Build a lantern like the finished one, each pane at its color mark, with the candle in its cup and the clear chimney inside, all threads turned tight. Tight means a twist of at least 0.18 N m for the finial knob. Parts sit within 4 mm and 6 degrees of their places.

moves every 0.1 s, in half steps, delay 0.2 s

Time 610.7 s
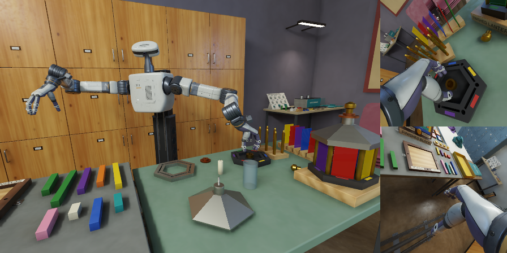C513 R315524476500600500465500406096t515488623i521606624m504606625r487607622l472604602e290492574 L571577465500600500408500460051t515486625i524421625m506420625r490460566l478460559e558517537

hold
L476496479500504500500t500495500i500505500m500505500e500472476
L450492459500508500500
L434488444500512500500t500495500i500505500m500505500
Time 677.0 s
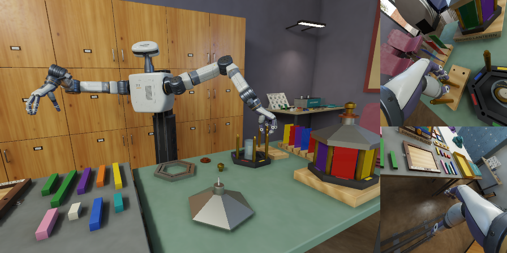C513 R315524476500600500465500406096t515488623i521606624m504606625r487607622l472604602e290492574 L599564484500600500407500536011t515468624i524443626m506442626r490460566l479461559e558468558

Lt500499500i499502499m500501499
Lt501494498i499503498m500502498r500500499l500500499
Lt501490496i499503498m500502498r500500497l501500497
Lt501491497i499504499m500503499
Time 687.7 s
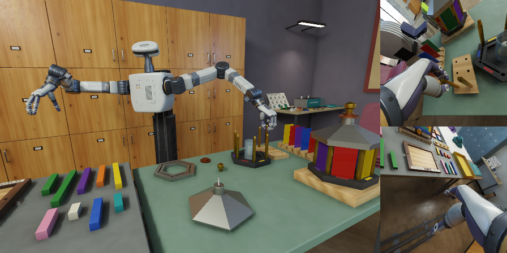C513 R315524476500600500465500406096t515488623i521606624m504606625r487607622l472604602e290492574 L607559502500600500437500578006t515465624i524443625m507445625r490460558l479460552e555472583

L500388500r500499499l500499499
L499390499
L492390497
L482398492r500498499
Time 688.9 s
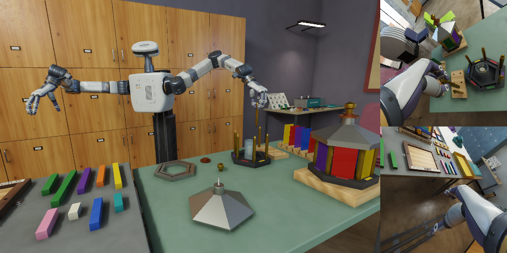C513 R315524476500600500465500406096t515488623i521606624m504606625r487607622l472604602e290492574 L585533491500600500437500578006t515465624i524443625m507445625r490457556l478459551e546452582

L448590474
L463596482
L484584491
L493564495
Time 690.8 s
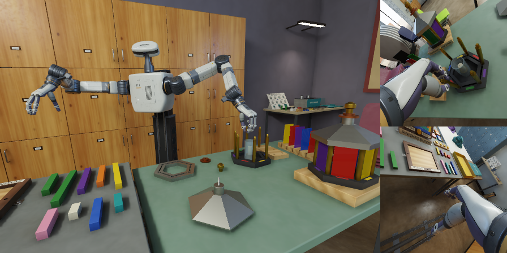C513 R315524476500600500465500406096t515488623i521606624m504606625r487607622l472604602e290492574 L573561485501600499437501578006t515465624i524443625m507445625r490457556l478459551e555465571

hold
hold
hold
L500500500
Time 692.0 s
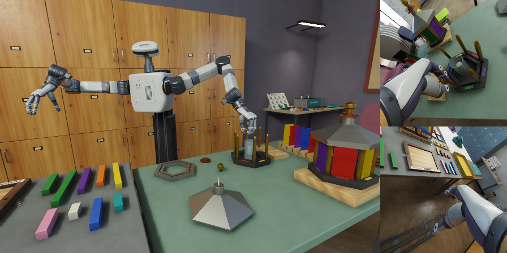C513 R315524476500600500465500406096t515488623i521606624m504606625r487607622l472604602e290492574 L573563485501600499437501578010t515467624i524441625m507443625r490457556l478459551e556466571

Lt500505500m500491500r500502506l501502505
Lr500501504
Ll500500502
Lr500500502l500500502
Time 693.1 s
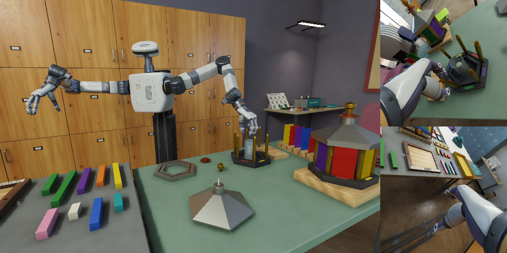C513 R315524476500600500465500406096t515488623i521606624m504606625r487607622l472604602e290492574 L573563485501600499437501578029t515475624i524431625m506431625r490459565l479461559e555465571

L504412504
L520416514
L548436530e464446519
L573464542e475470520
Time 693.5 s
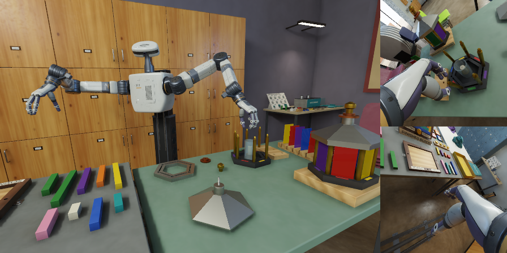C513 R315524476500600500465500406096t515488623i521606624m504606625r487607622l472604602e290492574 L574550485501600499437501578029t515475624i524431625m506431625r490459566l478461560e549454573

L588486550e490496525
L582510547501500501500e506520524
L567536539e518536517
L542552526e520534501
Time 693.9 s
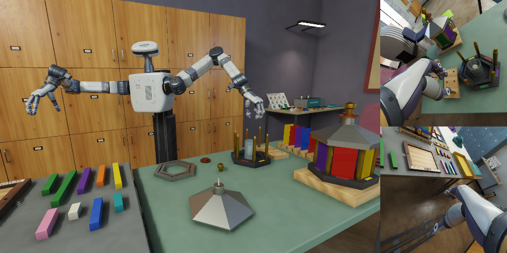C513 R315524476500600500465500406096t515488623i521606624m504606625r487607622l472604602e290492574 L587543494501600499437501578029t515475624i524431625m506431625r490459566l478461560e547452578

L522556513e518522487
L507540505e511508482
L501522501e506502486
Le500498494
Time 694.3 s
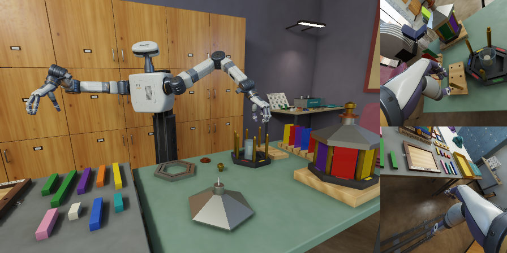C513 R315523476500600500465500406096t515488623i521606624m504606625r487607622l472604602e290492574 L595552498500600500437500578029t515475624i524431625m506431625r490459566l478461560e550457577

hold
hold
L499500499
hold
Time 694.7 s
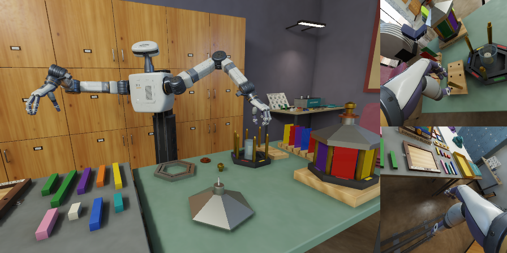C513 R315524476500600500465500406096t515488623i521606624m504606625r487607622l472604602e290492574 L595554498500600500437500578029t515475624i524431625m506431625r490459566l478461560e550457576

hold
hold
L500514500t500496500i500505500m500504500
L500528500
L500538500t500496500i500505500m500504500
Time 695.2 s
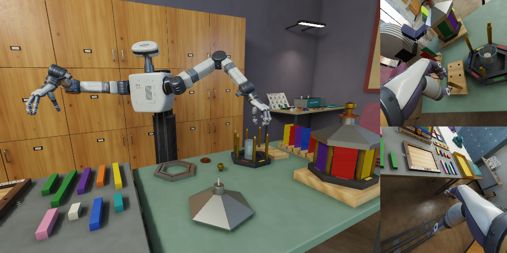C513 R315524476500600500465500406096t515488623i521606624m504606625r487607622l472604602e290492574 L595554498500600500437500578029t515475624i524431625m506431625r490459566l478461560e550457576

L500538500t500497500i500505500m500504500
L500534500t500497500i500505500m500504500
L500528500t500497500i500505500m500504500
L500516500t500497500i500505500m500504500
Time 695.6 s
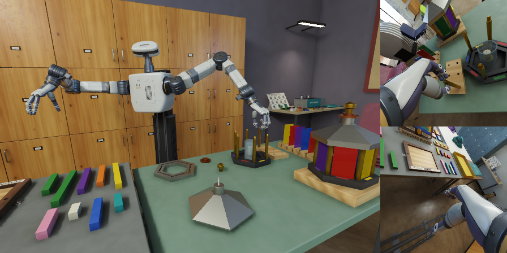C513 R315524476500600500465500406096t515488623i521606624m504606625r487607622l472604602e290492574 L595561498500600500437500578018t515470624i524438625m506436625r490459566l478461560e553460574

Lt500497500i500505500m500504500
L500502500t500496500i500505500m500504500
Li500506500m500505500
Lt500501500i500501500m500502500
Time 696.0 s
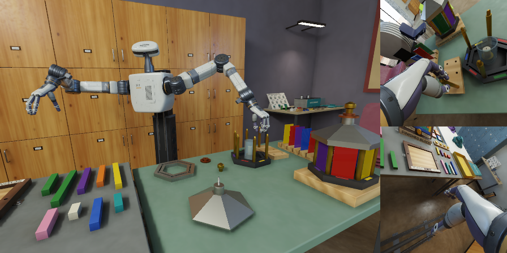C513 R315524476500600500465500406096t515488623i521606624m504606625r487607622l472604602e290492574 L595564498500600500437500578009t515467624i524444626m506441625r490459566l478461560e554462574

Lt500496499i499502499m500501499l501500499
Lt501491497i498503498m500502498r500500497l501500497
Lt501490497
Li499504499m500504499r500500497l501500497
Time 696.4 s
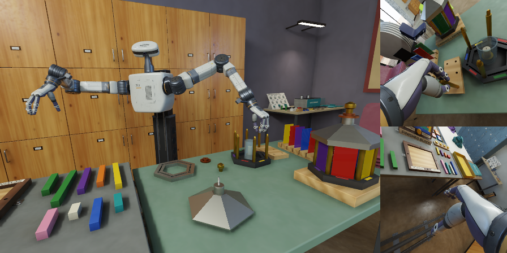C513 R315524476500600500465500406096t515488623i521606624m504606625r487607622l472604602e290492574 L595564498500600500437500578007t515467624i524446626m506443625r490459565l479461559e554463574

Lr500500497l501499497
Li499505498m500505498
Lr500500497l500500498
Lm500504498r500500497l500500498
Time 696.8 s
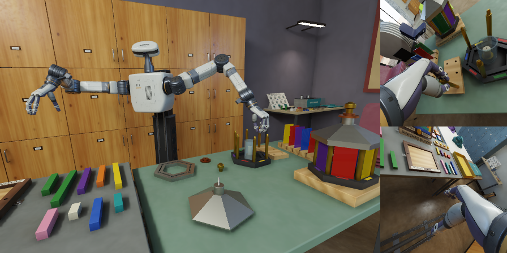C513 R315524476500600500465500406096t515488623i521606624m504606625r487607622l472604602e290492574 L595564498500600500437500578006t515465624i524446626m506443625r490459561l479461555e554463574

L500496500
L500476500
L499454496t500492498r499499498l500499499
L492446473
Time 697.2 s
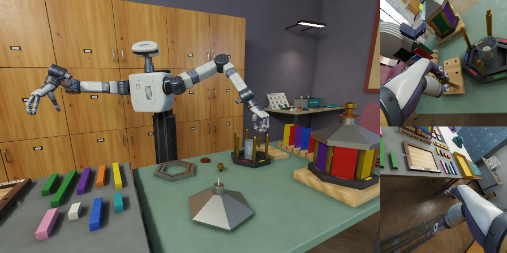C513 R315524476500600500465500406096t515488623i521606624m504606625r487607622l472604602e290492574 L595564498500600500437500578006t515465624i524446625m506443625r491460558l479460553e554462574

L483454445
L478470418r500499499l500499499
L477484408
L478496410
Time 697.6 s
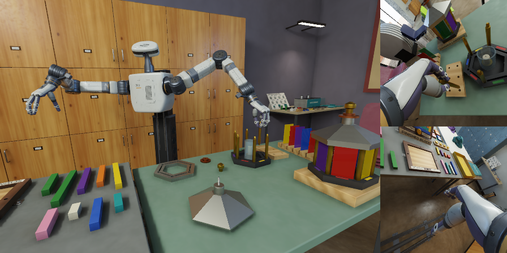C513 R315524476500600500465500406096t515488623i521606624m504606625r487607622l472604602e290492574 L593554492500600500437500578006t515465624i524446625m506443625r490459557l479459552e552457569

L479504422
L487520453497500500500
L494532478
L500528497
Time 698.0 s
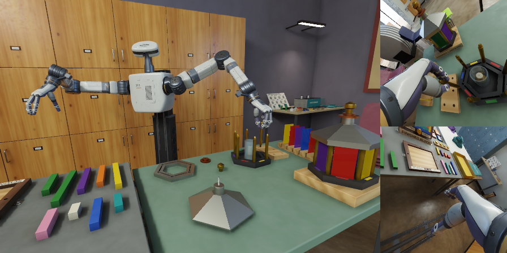C513 R315524476500600500465500406096t515488623i521606624m504606625r487607622l472604602e290492574 L589554475500600500437500578006t515465624i524446625m506443625r490458556l478459551e555461560

hold
hold
hold
L500500500t501492498i500503499r500499499
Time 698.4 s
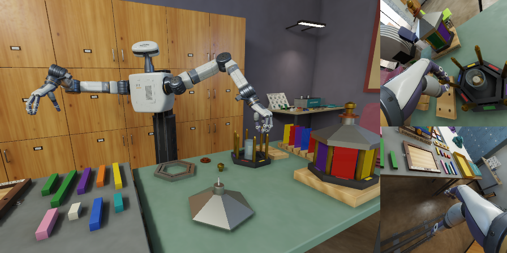C513 R315523476500600500465500406096t515488623i521606624m504606625r487607622l472604602e290492574 L589558474500600499437501578006t515465624i524446625m506443625r490458556l478459551e556463558

hold
hold
L499500499504500496500
L497502497507500493500
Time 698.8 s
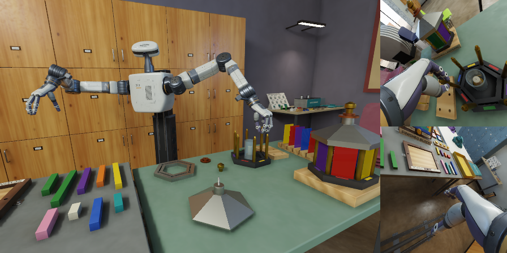C513 R315524476500600500465500406096t515488623i521606624m504606625r487607622l472604602e290492574 L589558474500600499437501578006t515465624i524446625m506443625r490457556l478459551e556463558

L496502496
hold
L499504499
L500510500
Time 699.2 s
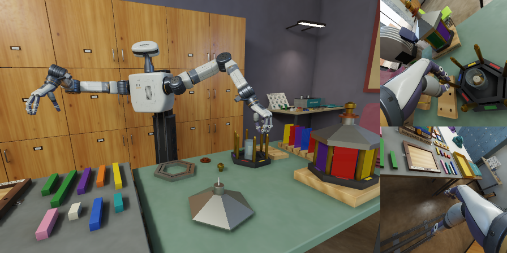C513 R315524476500600500465500406096t515488623i521606624m504606625r487607622l472604602e290492574 L588559473503600502437500578006t515465624i524446625m506443625r490457556l478459551e556463557

L500520500
L500524500
L500518500
hold
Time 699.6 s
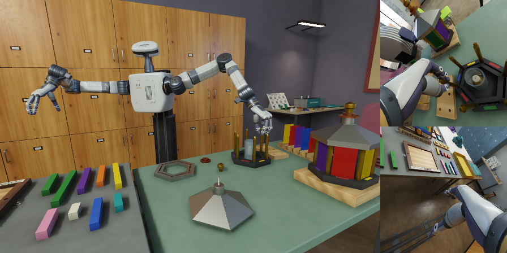C513 R315524476500600500465500406096t515488623i521606624m504606625r487607622l472604602e290492574 L588562473503600503437500578006t515465624i524446625m506443625r490457556l478459551e557465556

hold
Lt502492498m500505498
hold
hold
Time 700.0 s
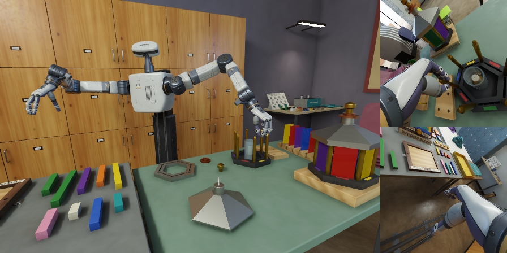C513 R315524476500600500465500406096t515488623i521606624m504606625r487607622l472604602e290492574 L588563473503600502437500578006t515465624i524446625m506443625r490457556l478459551e557465556

hold
L500500500t501496499i499502500m500503499
Lt499500500i500501500m500501500
Lt500502500i500498500m500498500
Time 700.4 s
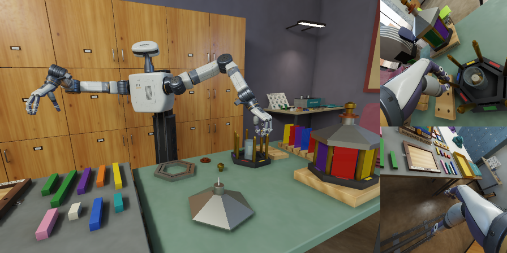C513 R315524476500600500465500406096t515488623i521606624m504606625r487607622l472604602e290492574 L588563473503600502437500578006t516465624i524446625m506442625r490457556l478459551e557465556

Lt500504500i500495500m500496500
Lt500510500i500486500m500489500r500501502l500501501
Lt500510500i500486500m500490500r500502506l501503503
Lt499506500i499491500r500502506l501502505
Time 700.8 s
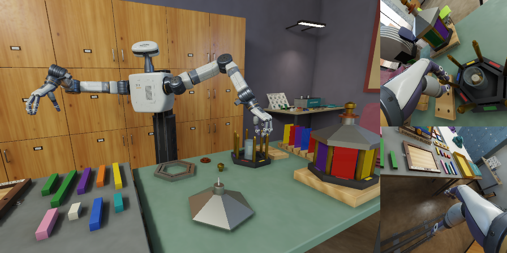C513 R315524476500600500465500406096t515488623i521606624m504606625r487607622l472604602e290492574 L588563473503600502437500578016t516470625i524440626m507437626r490458556l478459551e557465556

Lm500498500r500502504l500501503
Lr500500504l500500502
Lt500499500l500500502
Lr500499503
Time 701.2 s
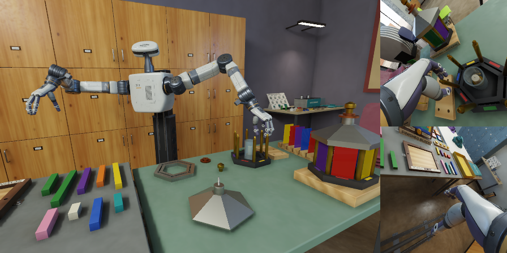C513 R315524476500600500465500406096t515488623i521606624m504606625r487607622l472604602e290492574 L588563473503600502437500578030t515476625i524431626m507431626r490460562l478461556e557465556

Lr500500502
Ll501500502
hold
L500482500
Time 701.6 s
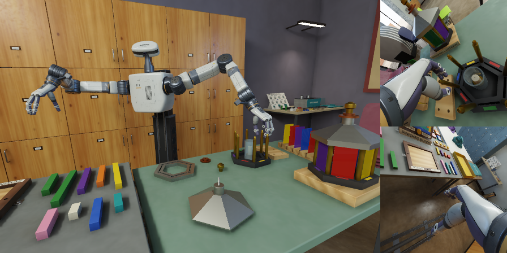C513 R315524476500600500465500406096t515488623i521606624m504606625r487607622l472604602e290492574 L588563473503600502437500578029t515475625i524431626m507431626r490460566l479461558e557465556

L500452500l500500501
L500428500
L499422501
L499442501
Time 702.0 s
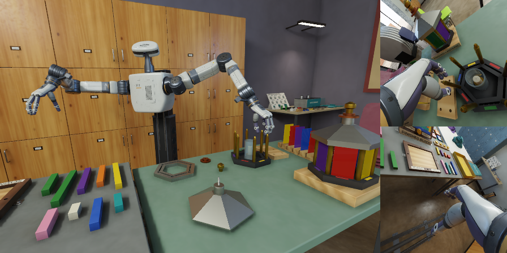C513 R315524476500600500465500406096t515488623i521606624m504606625r487607622l472604602e290492574 L589556473503600502437500578029t515475625i524431626m507431626r490460566l479461559e555461558

L500470500
hold
hold
hold
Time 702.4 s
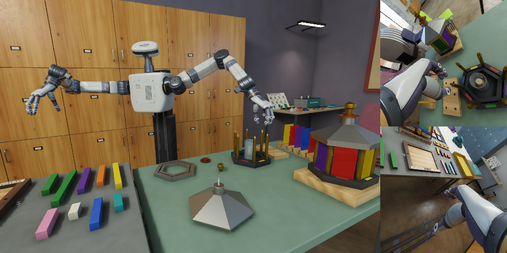C513 R315524476500600500465500406096t515488623i521606624m504606625r487607622l472604602e290492574 L588548473503600502437500578029t515475625i524431626m507431626r490460566l479461559e553458560

hold
hold
Lt500501500i500499500
Lt500508502i500490502m500495501r500501504l500500501
Lt500521502i499477502m499483502r499501521l501503511
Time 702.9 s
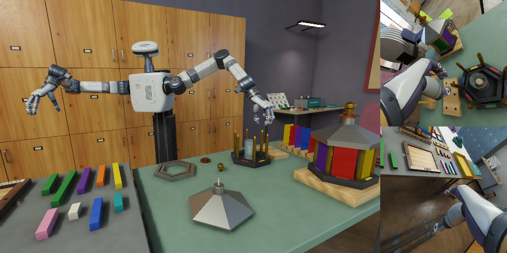C513 R315524476500600500465500406096t515488623i521606624m504606625r487607622l472604602e290492574 L588548473503600502437500578029t515475625i524431626m507431626r490460566l479461559e553458560

Lt500529500i498472500m498473501r496476549l499493536
Lt500528497i497476497m498471499r496442551l495462547
Lt500518496i498485496m498480498r498440532l491435530
Lm499489498r501460507l494447509
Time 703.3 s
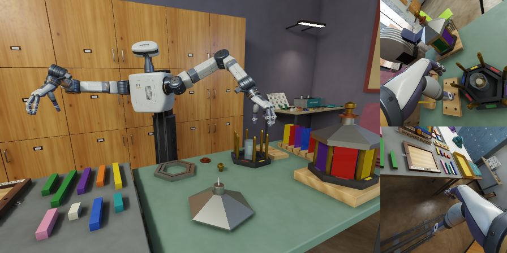C513 R315524476500600500465500406096t515488623i521606624m504606625r487607622l472604602e290492574 L588548473503600502437500578085t515503626i522402627m505405627r487439615l478454596e553458560

Lr501481498l498469493
Ll500490495
Lt500501500m500499500l500495497
hold
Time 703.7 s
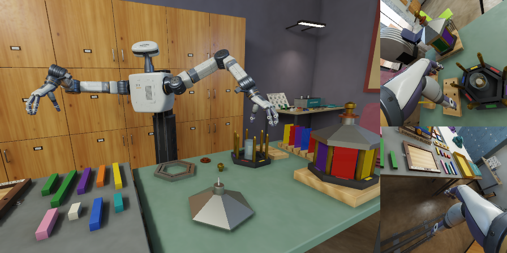C513 R315524476500600500465500406096t515488623i521606624m504606625r487607622l472604602e290492574 L588548473503600502437500578096t515512623i521398625m504394625r488395622l472400604e553458560

Lr500499500
hold
L489504494t500488502i500508500m500511500r500510500l500510505
L466510483500502500500i500509500m500512500r500512500l500511505
L438520470500504500500t500487501i500510500m500511500r500511500l500511504
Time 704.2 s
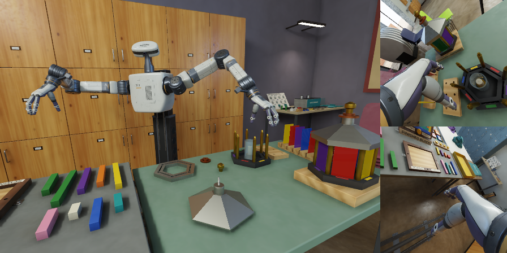C513 R315524476500600500465500406096t515488623i521606624m504606625r487607622l472604602e290492574 L588548473503600502437500578096t515512623i521398626m504394625r487393622l472398604e553458560

L416526460500506500500t500490500i500509500m500512500r500511500l500512502
L402530454499506501500t500491500i500510500m500512500r500511500l500504500
L401530452499506501500t500490500i500510500m500512500r500511500
L401532452499506501500t500499500i500498500m500500499r500505500
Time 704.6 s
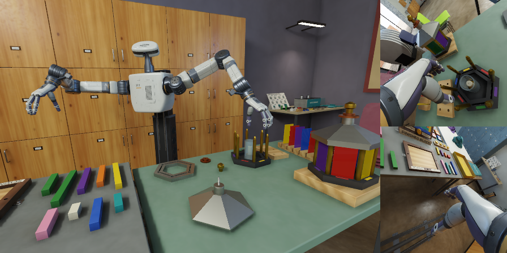C513 R315524476500600500465500406096t515488623i521606624m504606625r487607622l472604602e290492574 L576552467503600502439500580070t515496625i521412626m504410625r488410622l472416610e555460555

L401532452499506501500t501487499i500504499m500503499r500505500l500502500
L399530451499506501500t500498499m500503500l500503500
L399530451500506503500t500497500i500504500l500503500
L399532451501508501500t500494499i500504500
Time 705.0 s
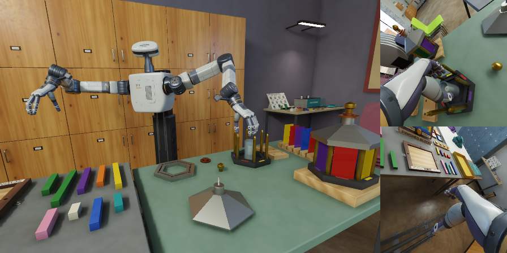C513 R315523476500600500465500406096t515488623i521606624m504606625r487607622l472604602e290492574 L557558458502600501443500582054t515486625i520418625m504417625r488418622l472416609e558469547

L401532452500508500500t501482497i500508499m500504499
L401532452499506501500t500501500i501500500m500501500
L399530453499506501500
L401530452499506501500
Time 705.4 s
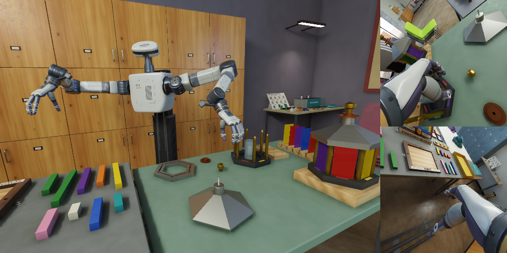C513 R315524476500600500465500406096t515488623i521606624m504606625r487607622l472604602e290492574 L540563450502600502446500584042t516479624i520423625m504421625r488420622l472418609e559478537

L401530452499506501500m500499500
L401532452499506501500
L401532452501506501500
L399530451500506500500
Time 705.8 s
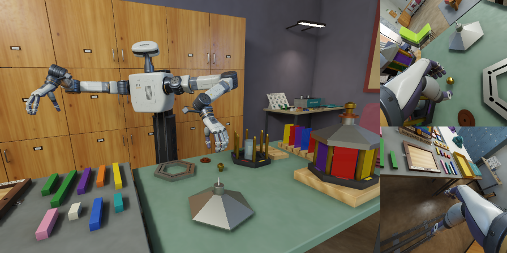C513 R315524476500600500465500406096t515488623i521606624m504606625r487607622l472604602e290492574 L518570439501600501450500586050t515486624i521421625m504421625r488420622l472418609e555500521

L401530452499506501500
L400532455499506501500e440572436
L406534455499506501500
L423538462499506501500
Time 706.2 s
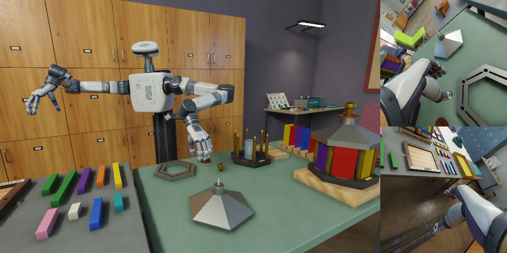C513 R315524476500600500465500406096t515488623i521606624m504606625r487607622l472604602e290492574 L499576430500600500453500588050t515486624i521421625m504421625r488420622l472418609e545517508

L453546478
L482542492
L497526500500500500500
L500510500
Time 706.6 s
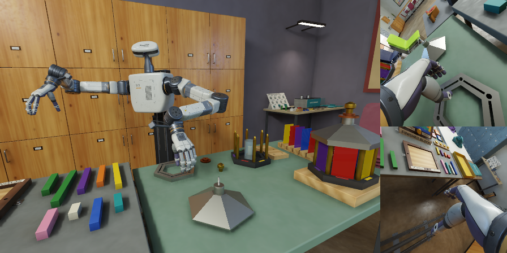C513 R315524476500600500465500406096t515488623i521606624m504606625r487607622l472604602e290492574 L486584423500600500456500590050t515486624i521421625m504421625r488420622l472418609e536525502

hold
hold
hold
hold
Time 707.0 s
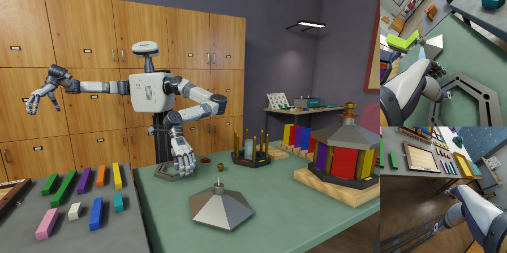C513 R315524476500600500465500406096t515488623i521606624m504606625r487607622l472604602e290492574 L485586423500600500456500590050t515486624i521421625m504421625r488420622l472418609e536526502

hold
L500506500t500495500i500505500m500505500r500505500l500505500
L500514500
L500520500t500495500i500505500m500505500r500505500l500505500
L500520500t500496500i500505500m500505500r500506500l500505500
L500516500t500496500i500505500m500505500r500506500l500505500
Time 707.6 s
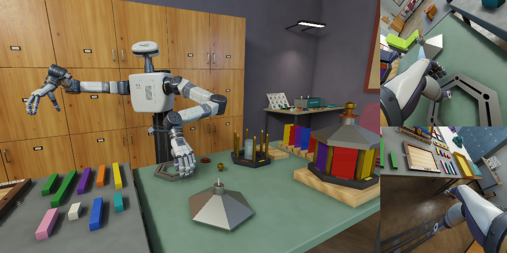C513 R315524476500600500465500406096t515488623i521606624m504606625r487607622l472604602e290492574 L486588423500600500456500590042t515482624i521425626m504425625r488424622l472423609e536527502

L500514500t500496500i500505500m500505500r500506500l500505500
Lt500496500i500506500m500505500r500506500l500505500
Lt500496500i500506500m499500500r500503500l500505500
Lt500493499i499503499m500501500l500505500
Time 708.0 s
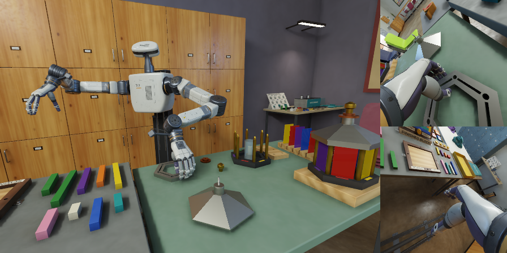C513 R315524476500600500465500406096t515488623i521606624m504606625r487607622l472604602e290492574 L485591423500600500456500590033t515478625i521430626m504430625r488431622l472428609e535528502

Lt501479494i499509497m500504498r500503499
Lt503467488i499515494m501508497r500505498
Lt503465487i499518494m500509497r500506498
Lt503466487i499519494m500510497l500501500
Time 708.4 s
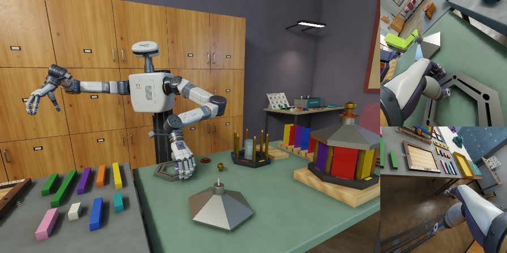C513 R315524476500600500465500406096t515488623i521606624m504606625r487607622l472604602e290492574 L485591423500600500456500590030t515476624i521432625m504431625r487432622l472434609e535528502

L500496500i500520494
L500470500m501510497
L500436500
L501400499
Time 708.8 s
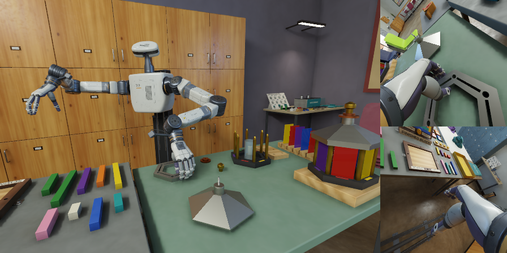C513 R315524476500600500465500406096t515488623i521606624m504606625r487607622l472604602e290492574 L486591424500600500456500590029t516475624i520431625m503431625r487432622l472435609e535528502

L503382500
L515378505
L532386509e529446512
L560404516
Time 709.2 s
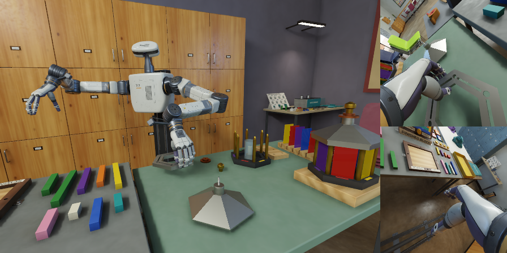C513 R315524476500600500465500406096t515488623i521606624m504606625r487607622l472604602e290492574 L486572424500600500456500590029t517475624i521432625m504432625r487433622l472435609e539520502

L584422522503500500500
L602450530
L610470530t500466487
L614482532501500501500
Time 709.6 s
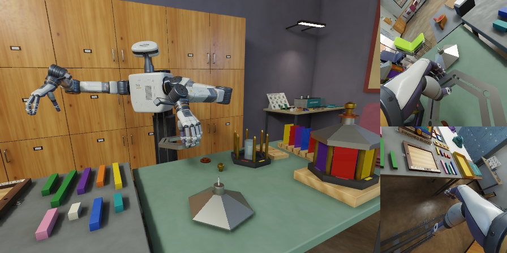C513 R315524476500600500465500406096t515488623i521606624m504606625r487607622l472604602e290492574 L498554427500600500456500590029t517475624i521432625m504432625r487433622l472435609e548508510

L616486530503500503500
L617486532
L617486532
L617486532503500500500
